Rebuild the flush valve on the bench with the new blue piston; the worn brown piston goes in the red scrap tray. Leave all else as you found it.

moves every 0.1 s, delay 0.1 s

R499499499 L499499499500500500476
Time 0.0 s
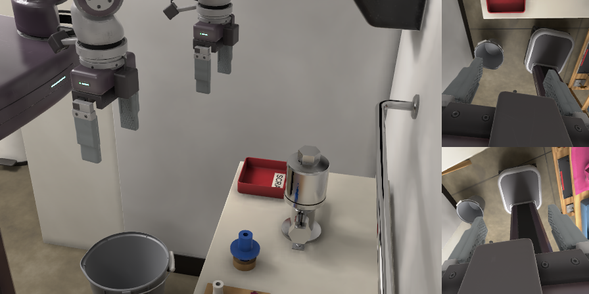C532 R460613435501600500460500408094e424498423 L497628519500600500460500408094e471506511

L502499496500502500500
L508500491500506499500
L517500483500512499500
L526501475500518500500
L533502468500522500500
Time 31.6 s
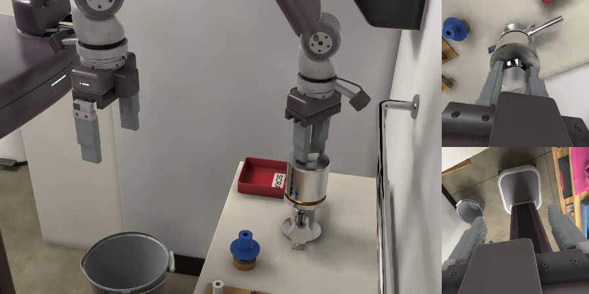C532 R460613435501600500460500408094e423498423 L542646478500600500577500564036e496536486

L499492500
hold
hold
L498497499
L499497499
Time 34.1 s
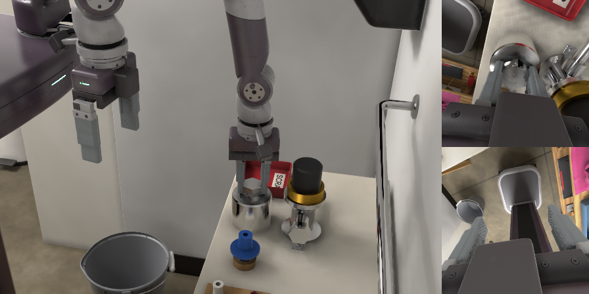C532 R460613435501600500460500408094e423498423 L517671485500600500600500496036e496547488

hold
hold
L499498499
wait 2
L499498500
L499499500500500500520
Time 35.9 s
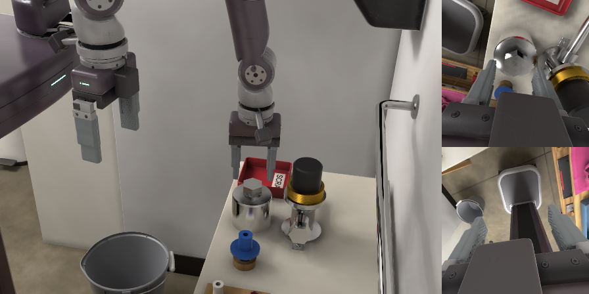C532 R460613435501600500460500408094e424499423 L517660485500600500599500484056e492535488

L512467495500536500520
L520473493500539500500
L527481491500539500500
L532490490500539500500
L532497490501538500500
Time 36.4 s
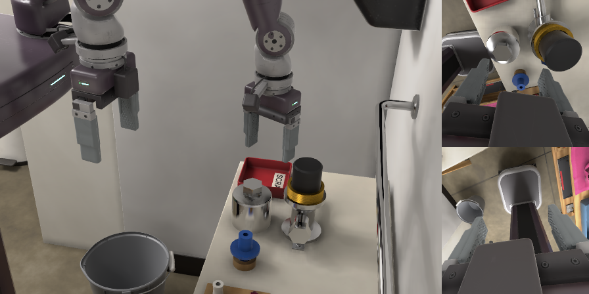C532 R460613435501600500460500408094e424499423 L526646482501600500572499431076e490529488

L531502490500537500500
L526507491500532500500
L517514494500520499500
L509518497500510499500
L503517498500504499500
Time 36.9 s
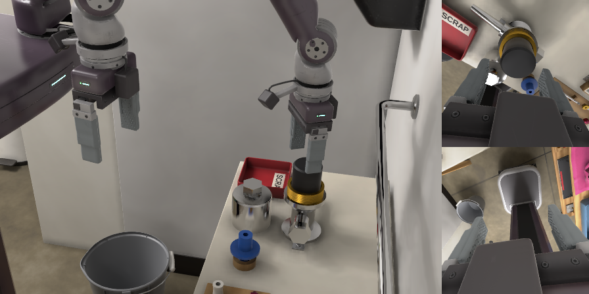C532 R460613435501600500460500408094e423498423 L541649478499600500521500402076e496539485

L500513499
L498510500
L498506500500500499475
hold
hold
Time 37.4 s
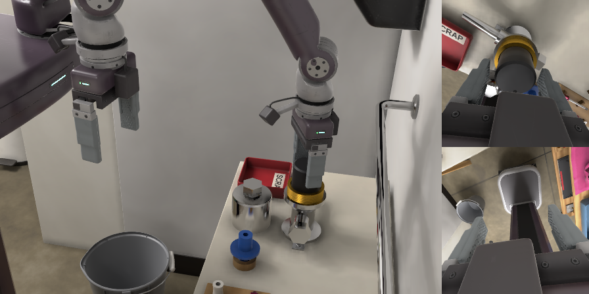C532 R460613435501600500460500408094e423498423 L542656478500600500517500401055e498545485

hold
hold
L499500499500499500495
hold
L499500500500500500500
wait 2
L498492500
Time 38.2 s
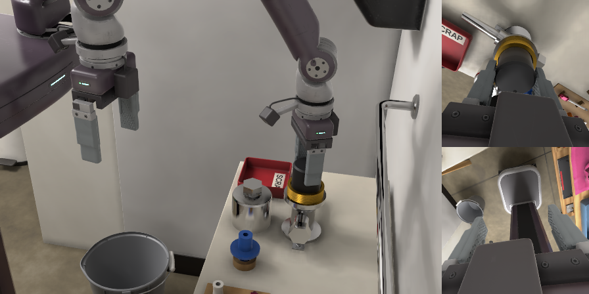C532 R460613435501600500460500408094e424498423 L542656478500600500517500402055e498545485

L498482500
L499468499
L498460495
L494465479
L492476461
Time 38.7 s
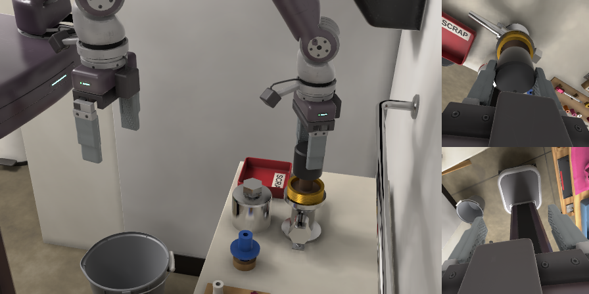C532 R460613435501600500460500408094e423498423 L542645477501600500517500402055e495536485

L491488450
L490496446
L489506447
L490515450
L492528459
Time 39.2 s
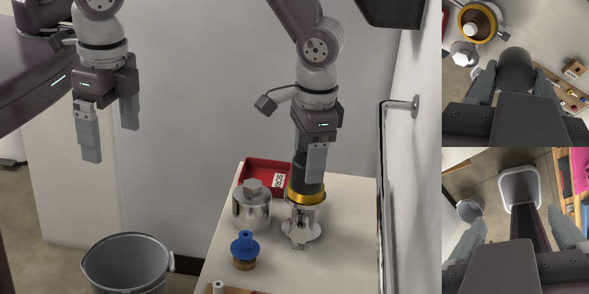C532 R460613435501600500460500408094e423498423 L537641450500600501518501402055e491537468

L494540471
L496549483
L498553492
L499552498
L500548500
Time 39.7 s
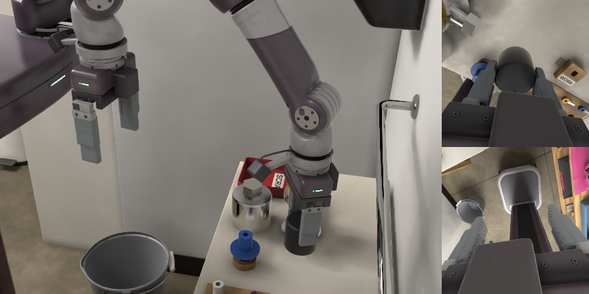C532 R460613435501600500460500408094e423498423 L535662439499600501517501402055e493555461

L499540501
L499531501
L499522500
L499514500
L499507500
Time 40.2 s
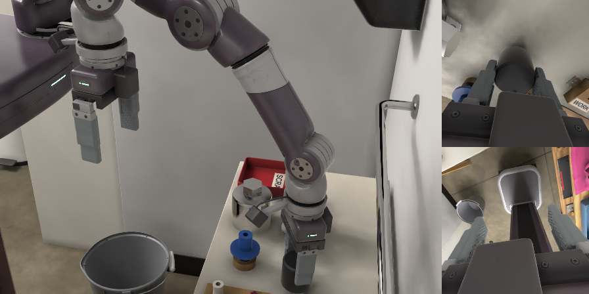C532 R460613435501600500460500408094e423498423 L535682438500600500517500402055e493575461

hold
L499501501
hold
L499499500
hold
hold
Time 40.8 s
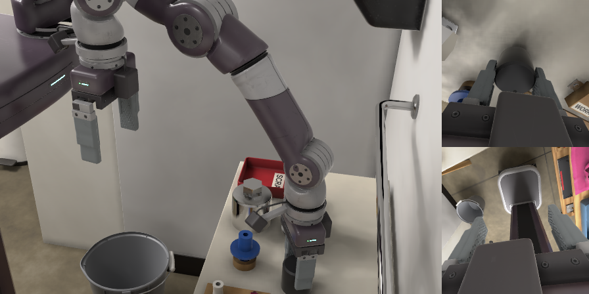C532 R460613435501600500460500408094e423498423 L536683438500600500517500402055e493575461

hold
L499499500500500500517
hold
hold
hold
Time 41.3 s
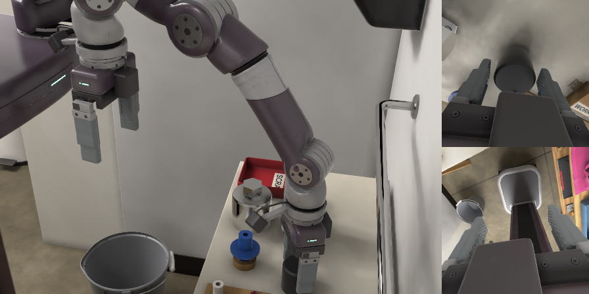C532 R460613435501600500460500408094e423498423 L536683438500600500517500402072e493575461

hold
L499493501
L499486502
L499474501
L498463500
L499453502
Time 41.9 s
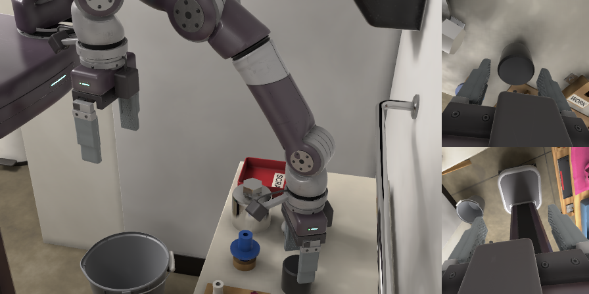C532 R460613435501600500460500408094e423498423 L536676439500600500517500402072e494569461

L500449506500500500476
L501450515
L502454525
L505466536
L507480546
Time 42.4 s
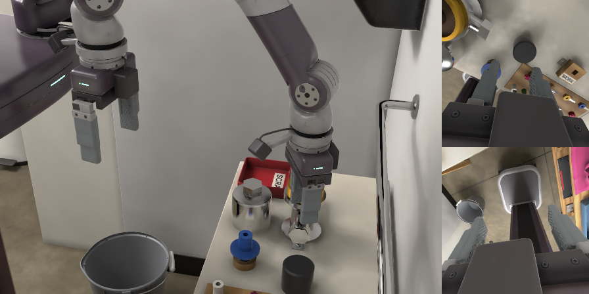C532 R460613435501600500460500408094e423498423 L537650449501600499517499402048e492542468

L509491551
L509497553
L507506549
L506515543
L504523528
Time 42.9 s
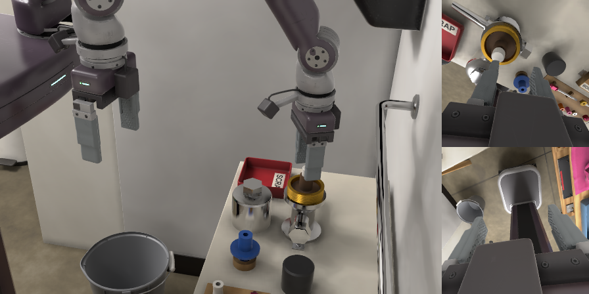C532 R460613435501600500460500408094e423498423 L541650472500600499517499402048e495539481

L502526512
L500523502
L499516500
L498507500
L498502500
